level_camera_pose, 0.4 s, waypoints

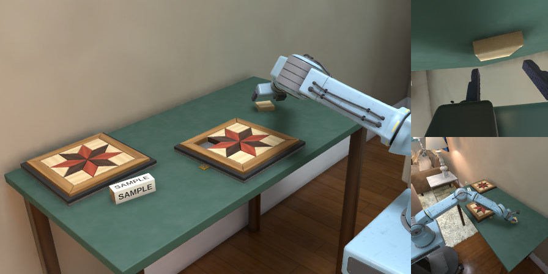R 225 612 1574, -14 67 73, -98 0 -19, 70. Base. Camera 659, -2 44 90, 100 4 0
R556653643486567573402500481070 B500500500

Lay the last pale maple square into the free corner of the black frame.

R556658644
